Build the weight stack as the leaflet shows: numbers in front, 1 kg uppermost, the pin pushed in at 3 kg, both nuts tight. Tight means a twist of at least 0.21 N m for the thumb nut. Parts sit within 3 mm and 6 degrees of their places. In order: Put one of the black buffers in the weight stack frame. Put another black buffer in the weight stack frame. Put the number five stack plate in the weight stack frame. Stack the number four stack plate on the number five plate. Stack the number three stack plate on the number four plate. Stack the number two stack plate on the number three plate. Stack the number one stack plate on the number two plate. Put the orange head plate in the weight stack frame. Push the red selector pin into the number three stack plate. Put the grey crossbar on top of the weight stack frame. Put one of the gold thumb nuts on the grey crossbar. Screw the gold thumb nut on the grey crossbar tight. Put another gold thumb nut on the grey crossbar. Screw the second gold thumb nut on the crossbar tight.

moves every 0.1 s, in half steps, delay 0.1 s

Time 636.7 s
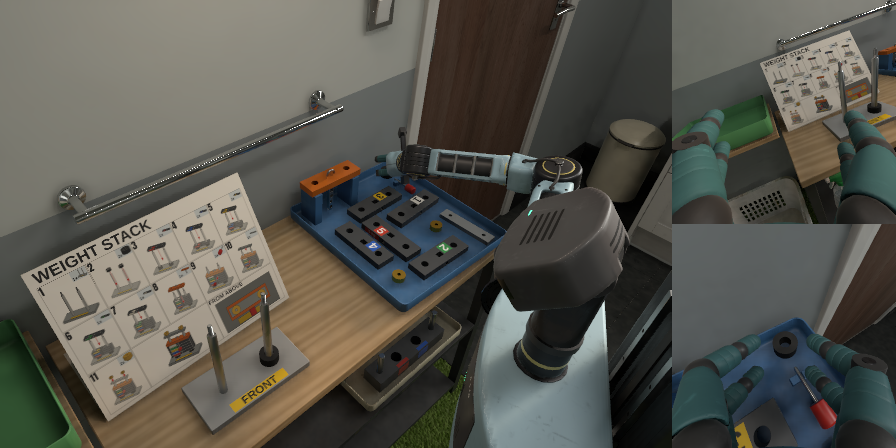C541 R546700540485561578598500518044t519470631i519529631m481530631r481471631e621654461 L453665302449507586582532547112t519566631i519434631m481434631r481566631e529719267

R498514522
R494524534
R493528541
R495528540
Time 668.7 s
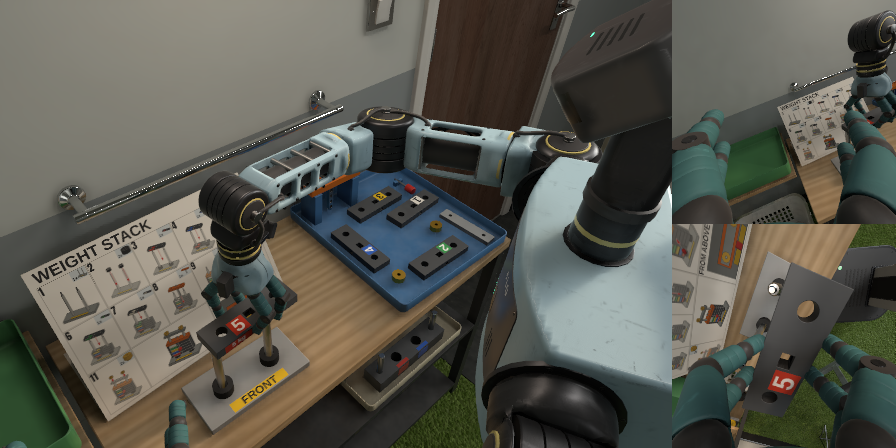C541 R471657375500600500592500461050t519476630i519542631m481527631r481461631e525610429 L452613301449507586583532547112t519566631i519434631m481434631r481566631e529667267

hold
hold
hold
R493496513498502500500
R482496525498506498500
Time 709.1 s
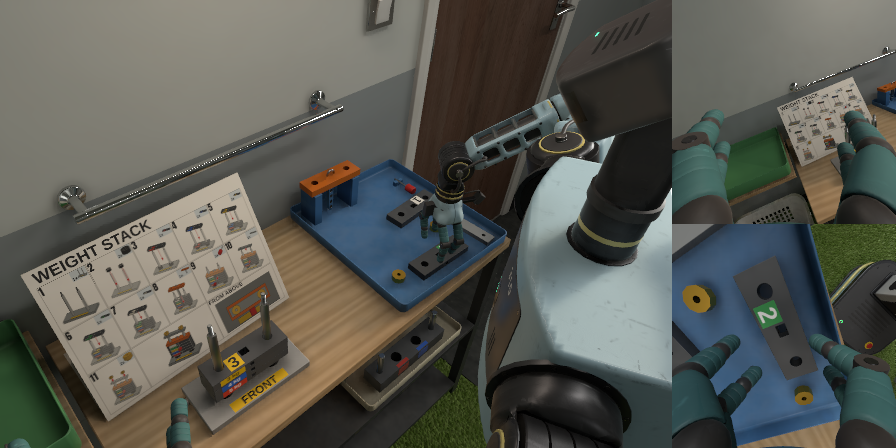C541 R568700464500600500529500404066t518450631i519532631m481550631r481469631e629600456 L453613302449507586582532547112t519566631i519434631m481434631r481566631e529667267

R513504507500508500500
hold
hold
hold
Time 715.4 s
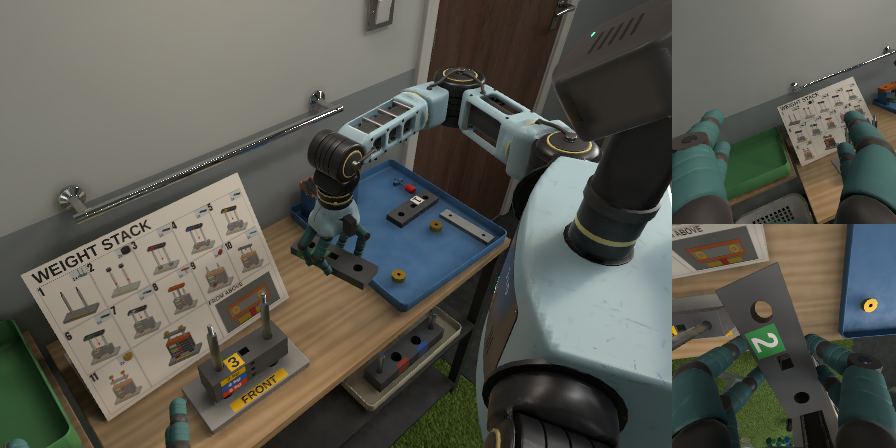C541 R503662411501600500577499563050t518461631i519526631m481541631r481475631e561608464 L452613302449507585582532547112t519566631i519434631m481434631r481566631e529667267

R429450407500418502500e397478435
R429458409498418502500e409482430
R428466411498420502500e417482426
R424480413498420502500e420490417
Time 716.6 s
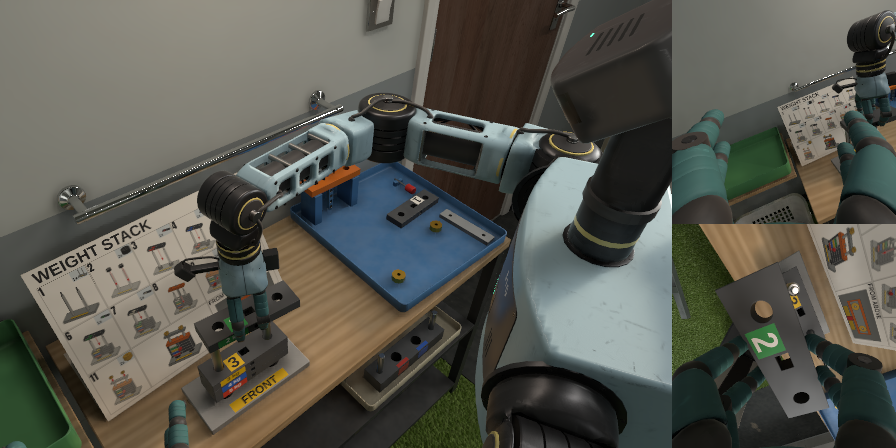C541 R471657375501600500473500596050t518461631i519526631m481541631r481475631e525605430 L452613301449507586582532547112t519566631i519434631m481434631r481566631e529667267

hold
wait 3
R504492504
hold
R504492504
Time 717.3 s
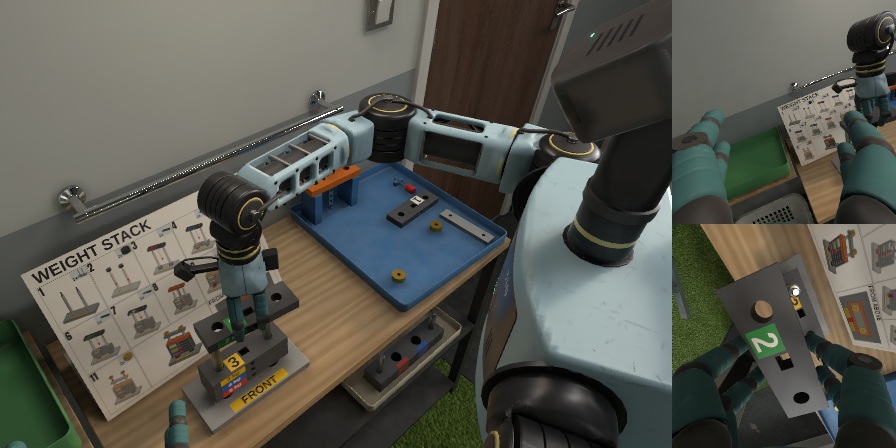C541 R471657375500600500473500596050t518461631i519526631m481541631r481475631e525605430 L452613301449507586583532547112t519566631i519434631m481434631r481566631e529667267

hold
Rt501524496i499460479m499460489
hold
hold
R495496512500496500500
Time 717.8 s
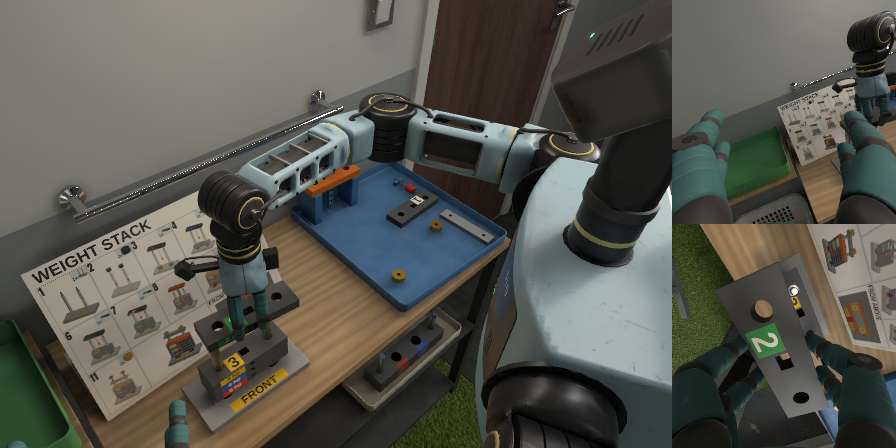C541 R471657376500600500473500596050t519461631i519526631m481541631r481475631e525605430 L452613301449507586583532547112t519566631i519434631m481434631r481566631e529667267

R484498523500492500500
R474500536500488500500
R471502538500486500500
R478512530
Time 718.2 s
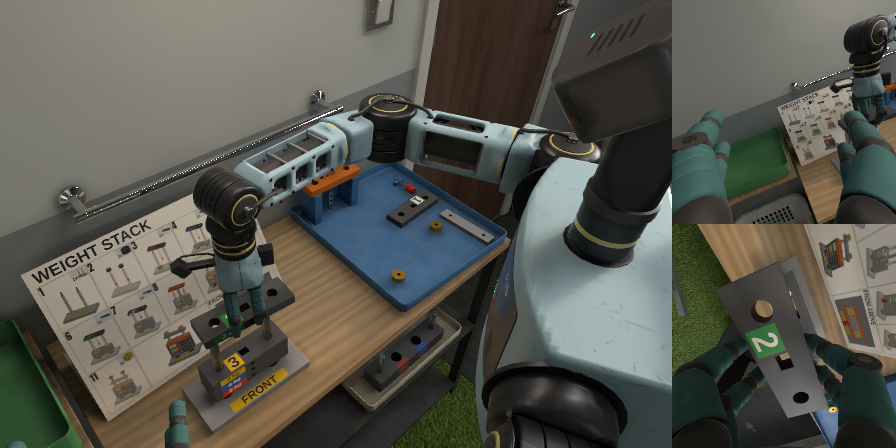C541 R469658379501600500470501595050t519461631i519527631m481541631r481475631e525605430 L452613301449507586583532547112t519566631i519434631m481434631r481566631e529667267

R489522519500494500500
R499528508
R502532504
R504534502
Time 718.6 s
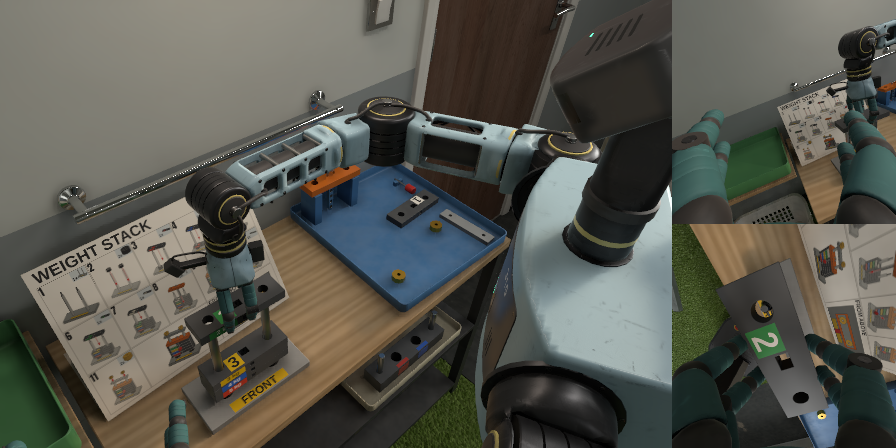C541 R465662382501600500465501594050t519461631i519527631m481541631r481475631e525607430 L452613301449507586583532547112t519566631i519434631m481434631r481566631e529667267

R504538500
R504552500
R504568500
R504580502
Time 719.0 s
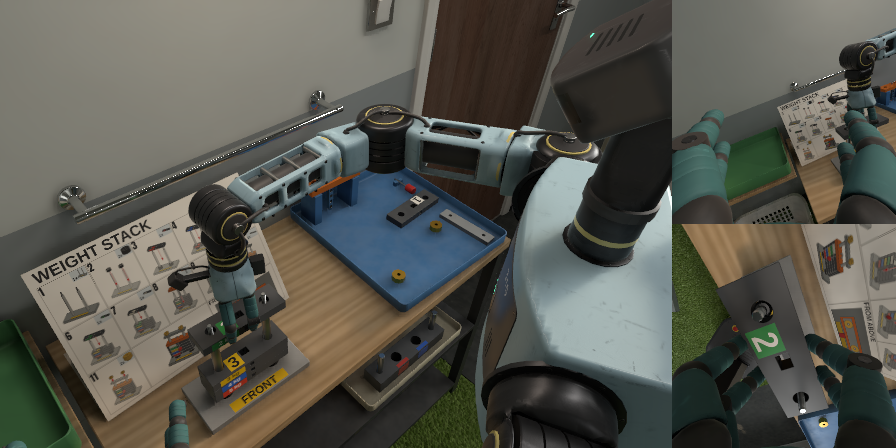C541 R465670383501600500465501594050t519461631i519527631m481541631r481475631e525611430 L452613301449507586583532547112t519566631i519434631m481434631r481566631e529667267

R504582502
R504566502
R504546500
R504530500
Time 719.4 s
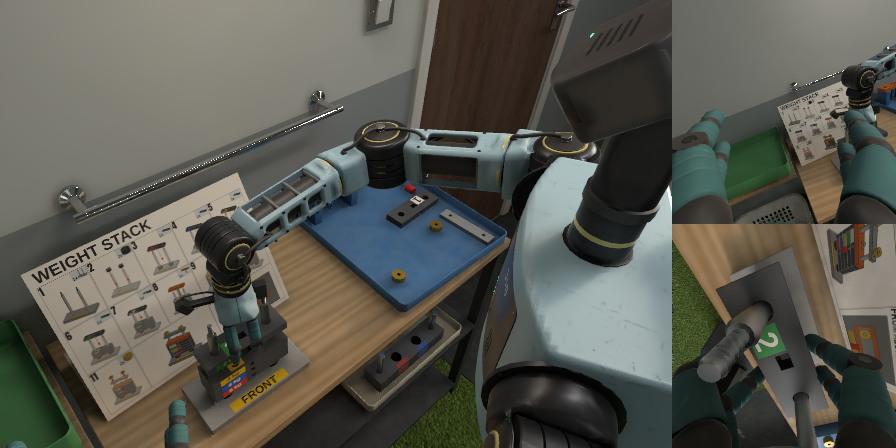C541 R465685383502600500465501594050t519461631i519527631m481541631r481475631e526617428 L452613301449507586583532547112t519566631i519434631m481434631r481566631e529667267

R504522500
R502510502
hold
hold
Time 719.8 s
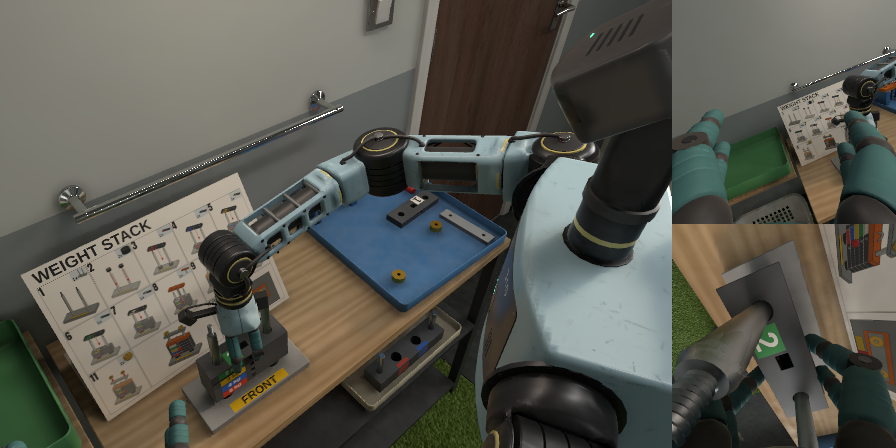C541 R465690383501600500465501594050t519461631i519527631m481541631r481475631e526620427 L452613301449507586583532547112t519566631i519434631m481434631r481566631e529667267

hold
Rt500485500i500504500m500511500r500496500
Rt500479499i500511500m500514499r500489500
Rt500475496i500511500m500516498r500489500
Rt500491498i500510499m500512498r500490499
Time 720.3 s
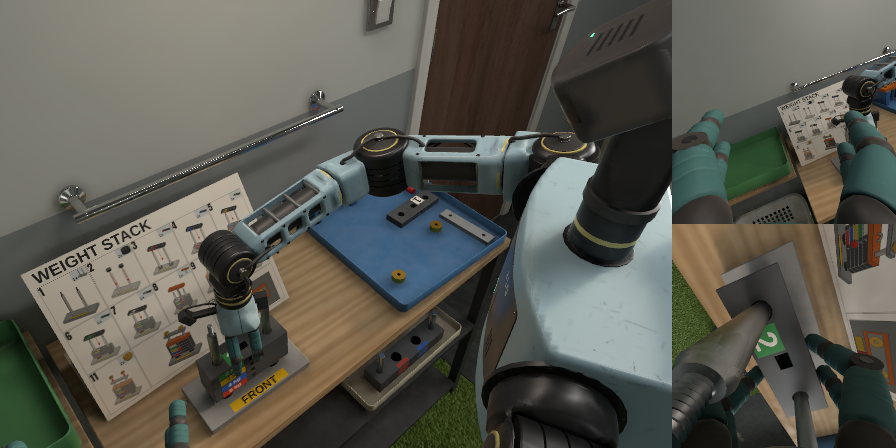C541 R465690383501600500465501594063t519450631i519529631m481546632r481471631e526620427 L452613301449507586583532547112t519566631i519434631m481434631r481566631e529667267

R502506502t500505501i500500499m500501500r500499500
Rt500511502i500496500m500496501r500503500
Ri500494500r500505500
hold
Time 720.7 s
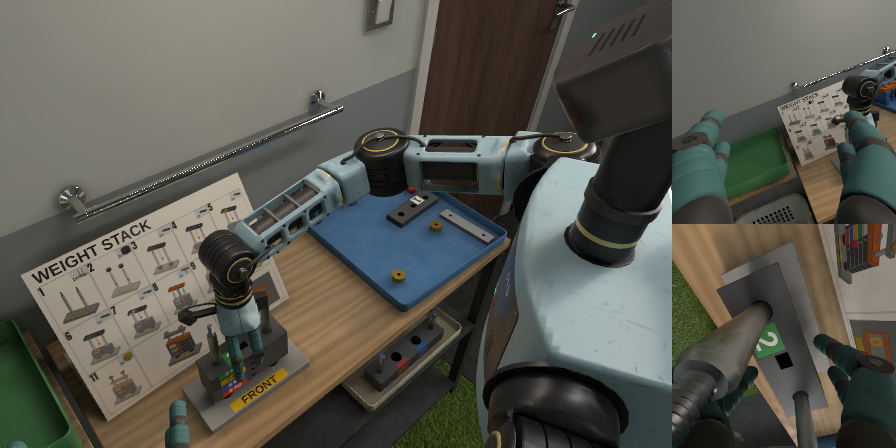C541 R465690383501600500465501594074t519445630i519535631m481554631r481465631e526620427 L452613301449507586583532547112t519566631i519434631m481434631r481566631e529667267

Rm500498500
hold
Rr500501500
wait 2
R504480500
R504458500
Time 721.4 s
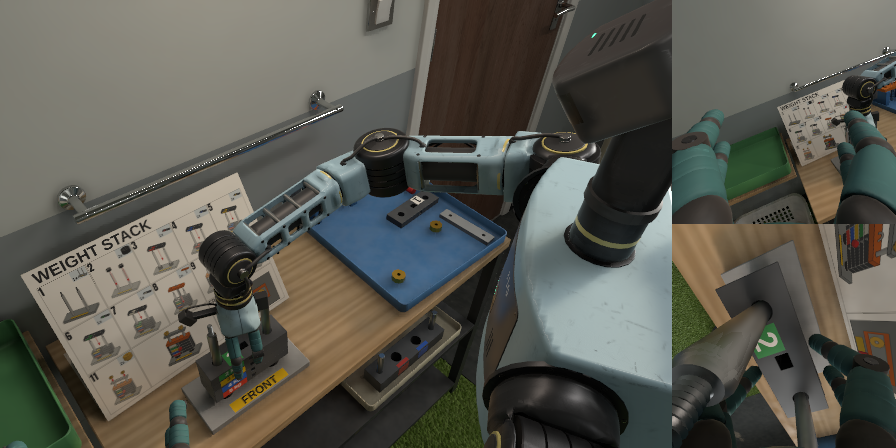C541 R465690383501600500465501594067t519449630i519532631m481550631r481468631e526620427 L452613301449507586583532547112t519566631i519434631m481434631r481566631e529667267

R502426502
R502400502
R502380502
R506372504500502500500
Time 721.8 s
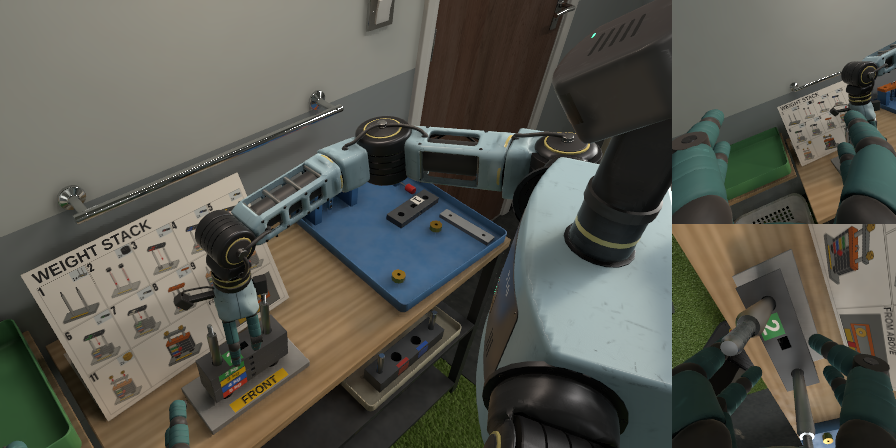C541 R465678382501600500465501594066t519449631i519531631m481550631r481468631e526615429 L452613301449507586583532547112t519566631i519434631m481434631r481566631e529667267

R524388522500518506500
R545414545501538512500
R565448568501560518500
R578474581499572520500
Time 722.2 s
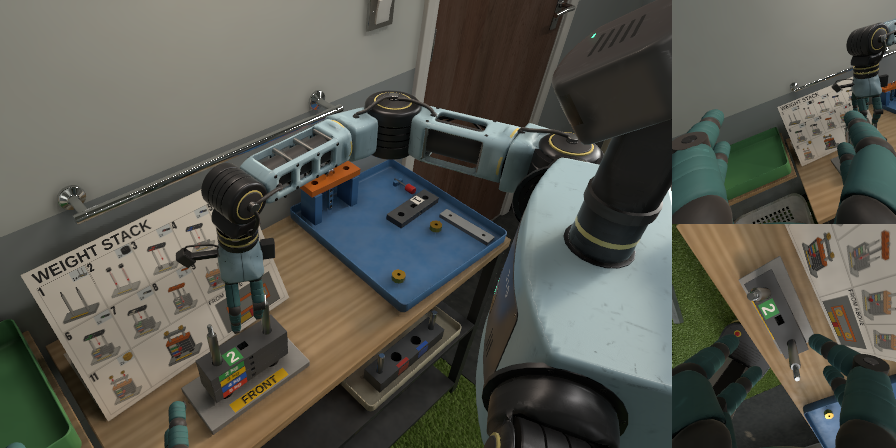C541 R469660387495600500477499597066t519449631i519531631m481550631r481468631e528607435 L452613301449507586583532547112t519566631i519434631m481434631r481566631e529667267

R584492586496578522500
R586500588492580525500
R589504592490580523500
R589506594488580523500
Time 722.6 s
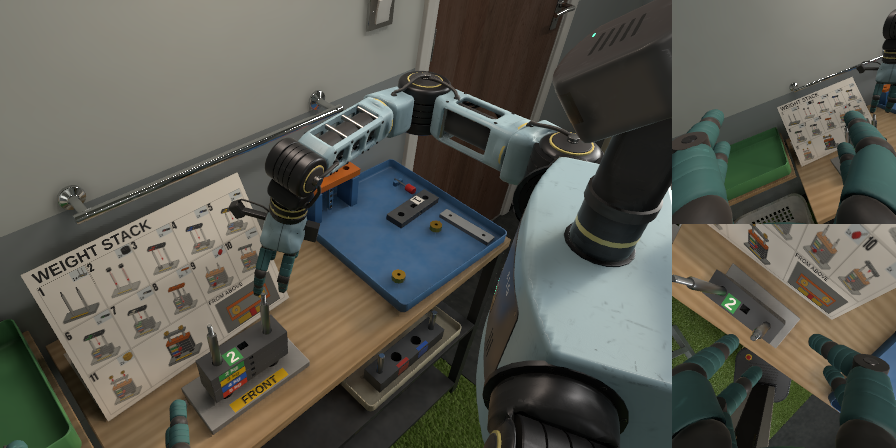C541 R482658401481598503522502597066t519449631i519531631m481550631r481468631e543606453 L452613301449507586583532547112t519566631i519434631m481434631r481566631e529667267

R589512598485580519500
R587520600485578515500
R584528604485576509500
R580536607486574503500
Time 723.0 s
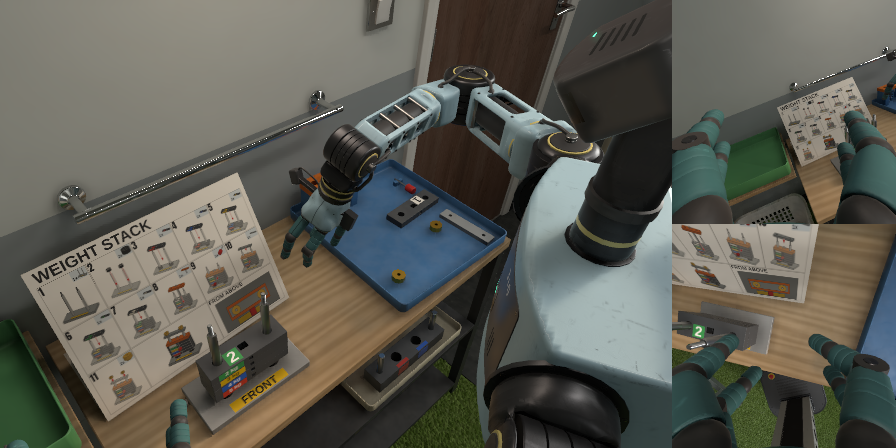C541 R497660418471596505562515577066t519449631i519531631m481550631r481468631e566608466 L453613301449507586583532547112t519566631i519434631m481434631r481566631e529667267

R578540609488572499500
R576544609490568497500
R574546607490566497500
R572546607490566497500
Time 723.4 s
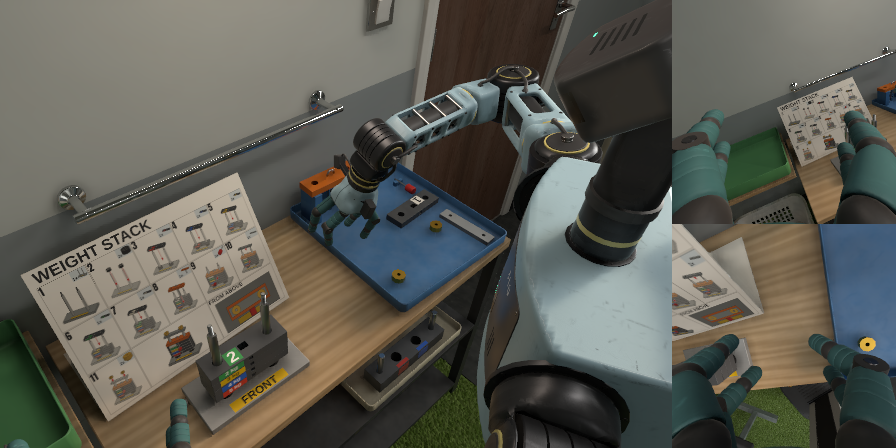C541 R509667437474596509588520544066t519449631i519531631m481550631r481468631e587608470 L452613302449507586583532547112t519566631i519434631m481434631r481566631e529667267

R572546607492566499500
R572546607494566498500
R572546605494566498500
R572544605494566500500
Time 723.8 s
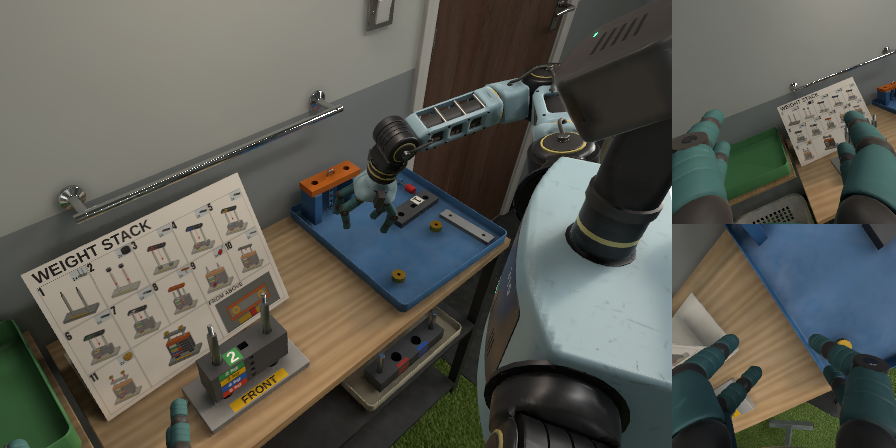C541 R521675455479597513598520506066t519449631i519531631m481550631r481468631e604607468 L453613302449507586583532547112t519566631i519434631m481434631r481566631e529667267

R572544605496568500500
R572544605496568500500e543494483 Le500500500
R572544607496566502500
R572546605496566502500
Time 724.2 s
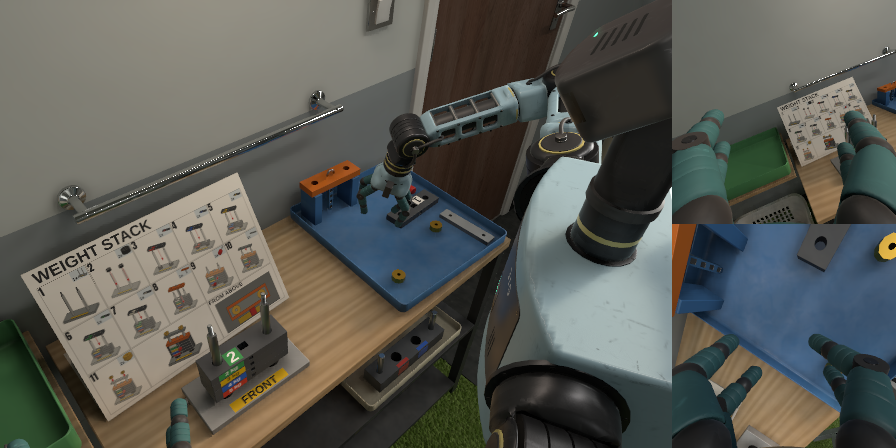C541 R533683473485597516592520466066t519449631i519531631m481550631r481469631e613604465 L453613302449507586583532547112t519566631i519434631m481434631r481566631e529667267

R574546605494566500500
R574546605488568499500
R572546605482570499500
R571546603478570498500
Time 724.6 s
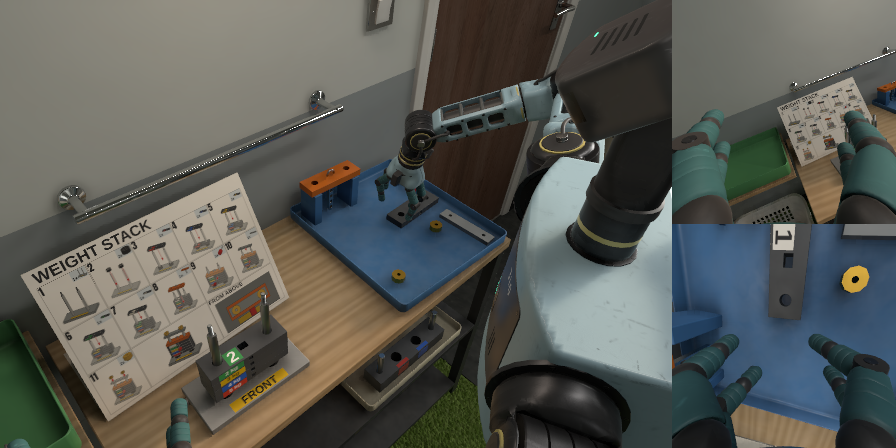C541 R546692492491598516571517432066t519449631i519531631m481550631r481469631e616604463 L453613302449507586583532547112t519566631i519434631m481434631r481566631e529667267

R567542593478564496500
R558536580479554493500
R544526559483542493500
R529516540488528495500
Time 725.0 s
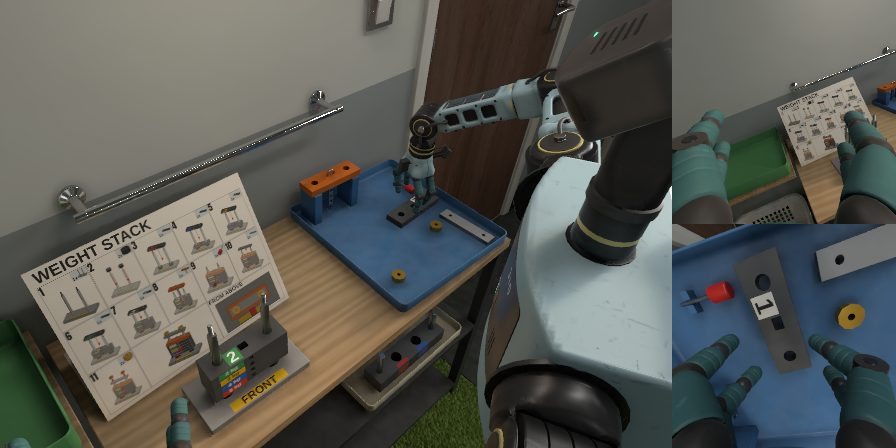C541 R557699508498600504542504409066t519449631i519531631m481550631r481469631e612606465 L453613302449507586582532547112t519566631i519434631m481434631r481566631e529667267

R516508521494516496500
hold
R504500500
hold
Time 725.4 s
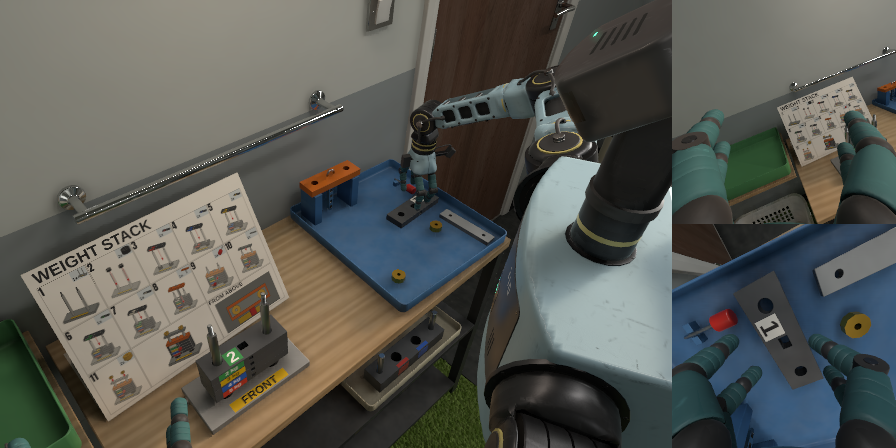C541 R559701512500600499533499406066t519449631i519531631m481550631r481469631e608607467 L453613302449507586582532547112t519566631i519434631m481434631r481566631e529667267

hold
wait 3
R500498496
hold
R500498496
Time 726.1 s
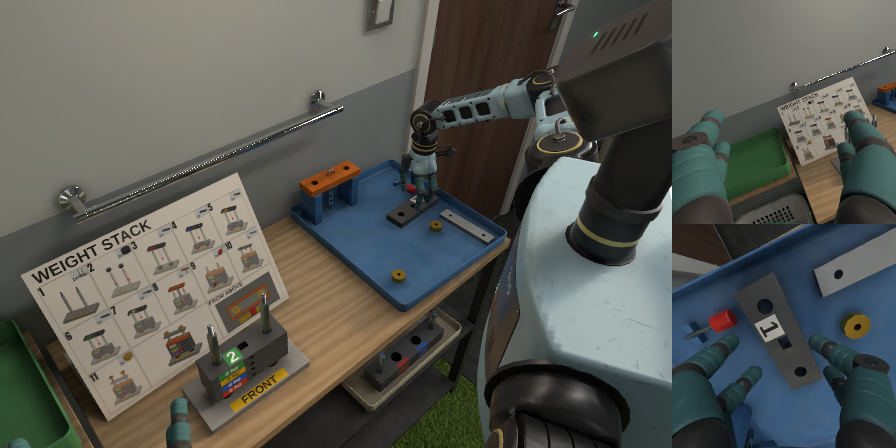C541 R559701511500600500533500406066t519449631i519531631m481550631r481469631e608607467 L453613302449507586582532547112t519566631i519434631m481434631r481566631e529667267

hold
hold
R502514498
R502530498
R502546498
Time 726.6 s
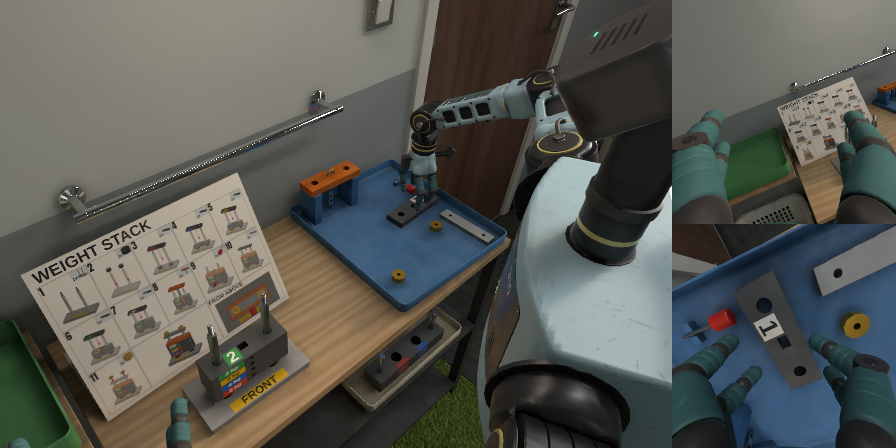C541 R559701511500600500533500406066t519449631i519531631m481550631r481469631e608607467 L453613302449507586582532547112t519566631i519434631m481434631r481566631e529667267

R500550498
R500544500502502500500
R500532498
R502518498
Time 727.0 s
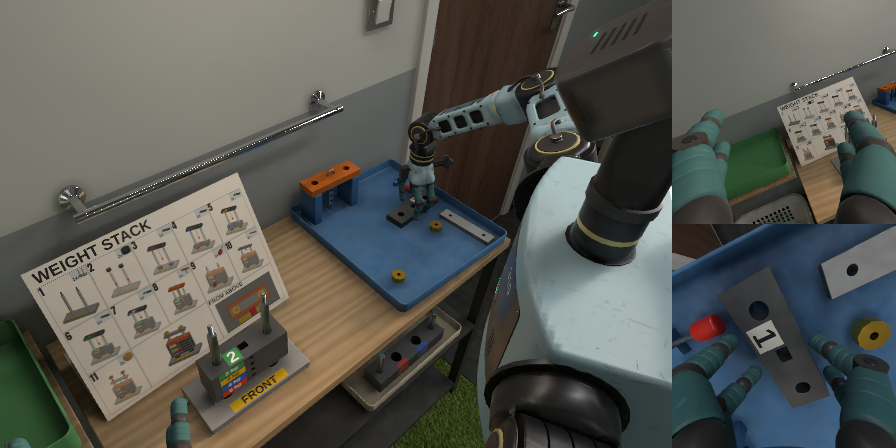C541 R559710511500600499533499406066t519449631i519531631m481550631r481469631e604610468 L452613302449507586583532547112t519566631i519434631m481434631r481566631e529667267

hold
hold
hold
Rt499507500i500495500m500495500r500505500
hold
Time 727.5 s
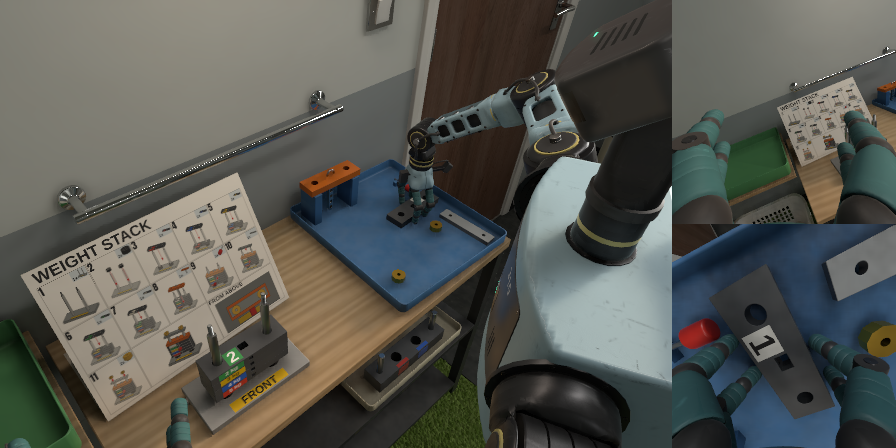C541 R559712511500600500532500405066t519449631i519531631m481550631r481469631e603611468 L453613302449507586582532547112t519566631i519434631m481434631r481566631e529667267

Rt500506500i500495500m500495500r500505500
Rt500502500i500495500m500495500r500505500
Rt500503501i500499500m500498500r500501500
Rt500513500i500484496m500482500r500516496
Rt500524497i500470488m500466495r500530488
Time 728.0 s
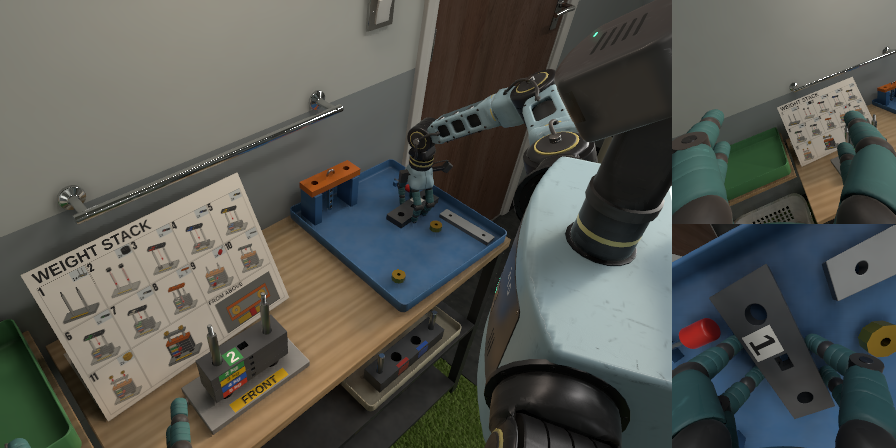C541 R559712511500600500532500405057t518455631i519528631m481546631r481473631e603611468 L453613302449507586582532547112t519566631i519434631m481434631r481566631e529667267

Rt500531494i500461480m500455489r500539480
R502494498i500461481r500538481
R502480498i500461480
R500462498t500527495
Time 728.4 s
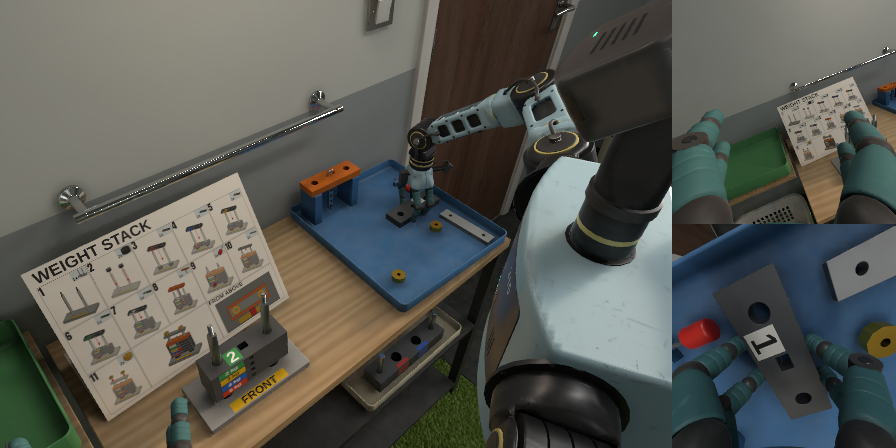C541 R559712511500600500533500405051t518460630i519526631m481542631r481475631e603611468 L453613302449507586582532547112t519566631i519434631m481434631r481566631e529667267

R500434498i500461481m500460489r500538480
R500414496
R502410496
R502426498
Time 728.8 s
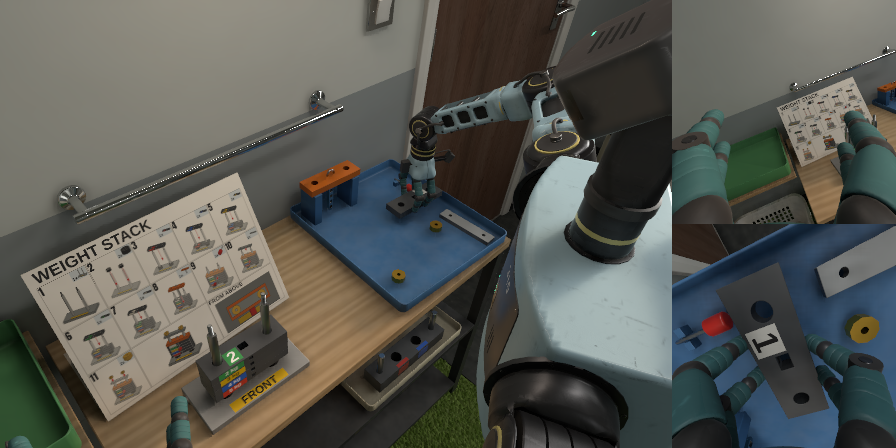C541 R559703511500600500532500405050t518461630i519526631m481541631r481475631e607608467 L453613302449507586582532547112t519566631i519434631m481434631r481566631e529667267

R502454498
hold
R500488498
hold
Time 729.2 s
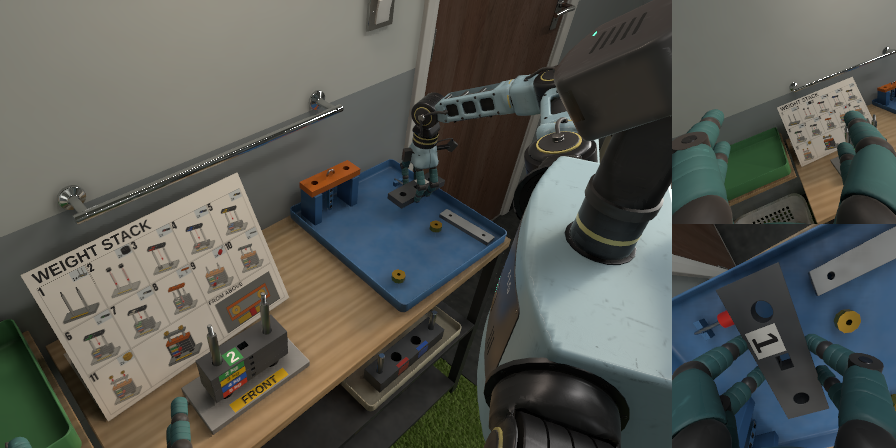C541 R559696511500600500532500405050t518461630i519527631m481541631r481475631e611606466 L453613302449507586582532547112t519566631i519434631m481434631r481566631e529667267

hold
hold
R493486484500492500500
R482478469500482500500
R466466446500466500500
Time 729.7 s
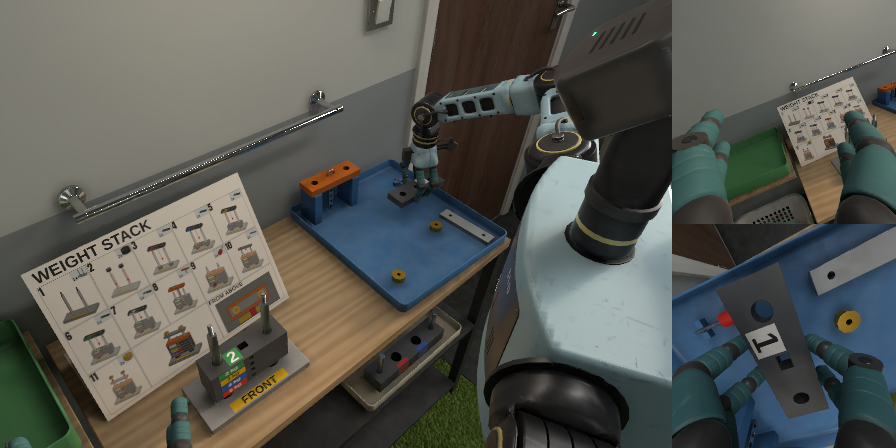C541 R559696511500600500533500406050t518461630i519526631m481541631r481475631e611606466 L453613302449507586582532547112t519566631i519434631m481434631r481566631e529667267

R455456425500454500500e516500495 Le500500500
R443448408500442500500
R434444396500434502500
R432442391498430500500
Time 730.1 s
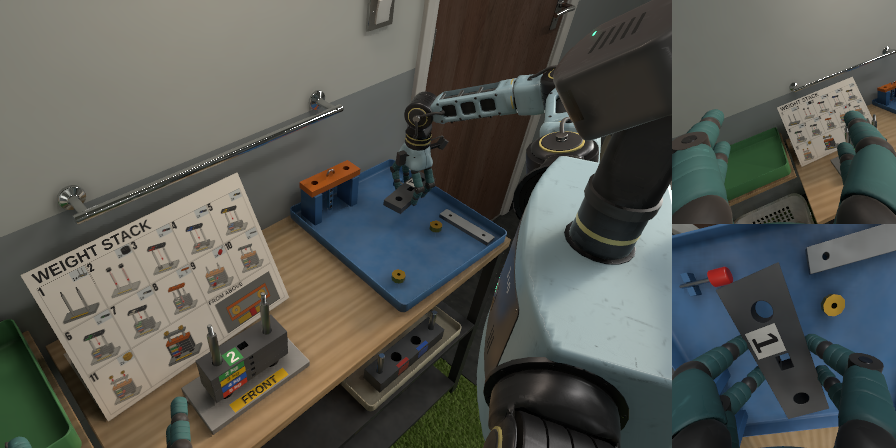C541 R552690500500600500555500416050t518461630i519527631m481541631r481475631e613605465 L453613302449507586582532547112t519566631i519434631m481434631r481566631e529667267

R430440389498430500500
R430438387498428500500
R430440387498428500500
R430440387500428500500
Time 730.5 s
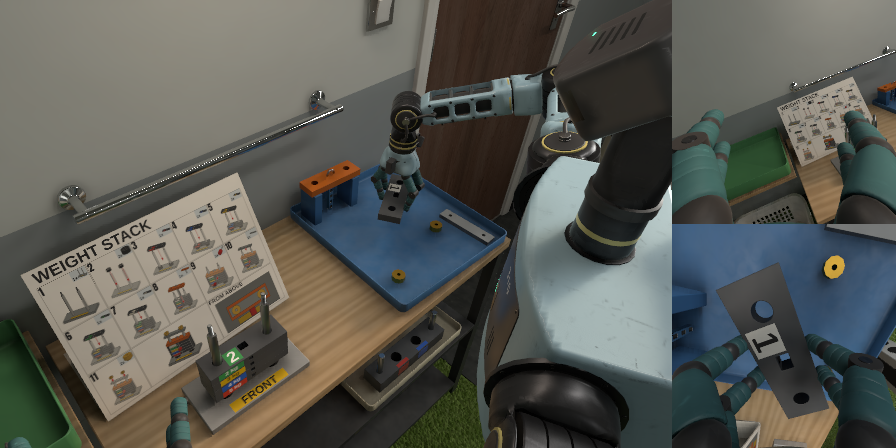C541 R540681482500600500584500445050t518461630i519526631m481541631r481475631e612605465 L452613302449507586582532547112t519566631i519434631m481434631r481566631e529667267

R430440387500430500500
R430438387498430500500
R430438387498428500500
R430440389498428500500
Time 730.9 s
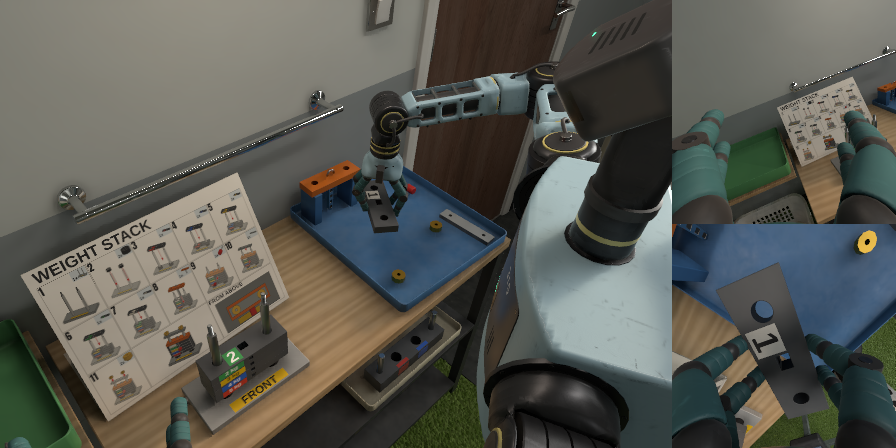C541 R528672463500600501599500485050t518461630i519527631m481541631r481475631e604606468 L452613302449507586582532547112t519566631i519434631m481434631r481566631e529667267

R430440387500428500500e403498513
R430440387500430500500e394494506
R430440389500430500500e388490498
R430442389498428500500e383490490
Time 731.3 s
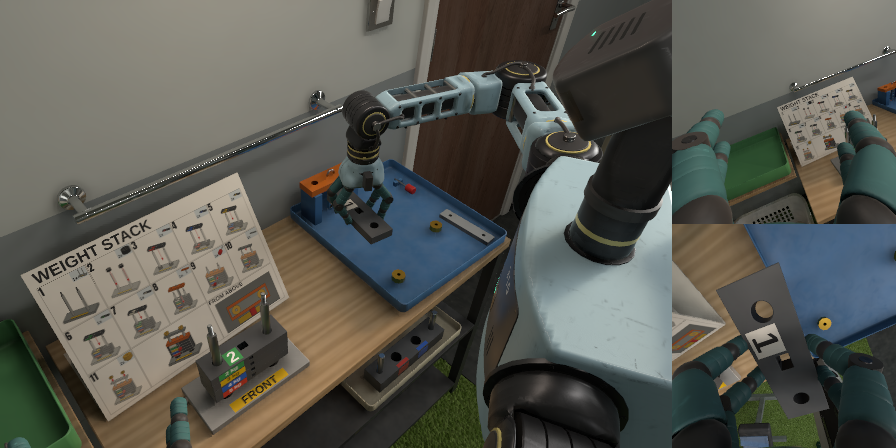C541 R516663445500600501596499527050t518461630i519527631m481541631r481475631e588606470 L452613302449507585582532547112t519566631i519434631m481434631r481566631e529667267

R430446387498428502500e380488480
R430456385498426502500e377488467
R428466383500426502500e377492459
R427478381500424502500e378494447
